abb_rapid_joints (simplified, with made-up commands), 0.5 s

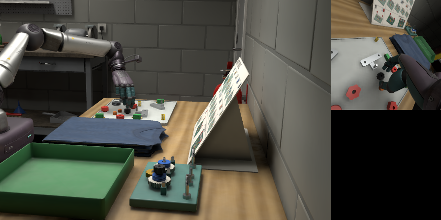R joints -88 63 -56 57 13 88 103, 402 463 51, 0 0 -100, 55 -84 0, 35, tips 15 22 124, 24 72 126, 6 72 125, -10 40 66, -21 39 60. Torso joints 565. Base. Camera 735 -1097 412, -11 97 -24, 99 12 2
MoveAbsJ [-87.7,63.2,-56.4,56.9,12.6,87.7,103.3], v10, fine, tool0;
g_MoveTo 34.6;
Set_thumb [14.6,22.2,124.4];
Set_index [23.7,71.7,125.6];
Set_middle [6.1,71.8,125.5];
Set_ring [-9.7,40.3,65.7];
Set_little [-21.4,38.9,59.9];
Set_torso [565.1];
Set_base [0.0,0.0,0.0];

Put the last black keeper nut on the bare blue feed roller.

MoveAbsJ [-87.9,63.7,-56.1,58.0,12.8,86.3,103.6], v10, fine, tool0;
g_MoveTo 35.2;
Set_thumb [14.6,22.1,124.6];
Set_index [23.7,72.1,125.5];
Set_middle [6.0,71.8,125.4];
Set_ring [-9.7,40.2,65.4];
Set_little [-21.1,39.0,60.0];
Set_base [0.0,-0.1,0.0];
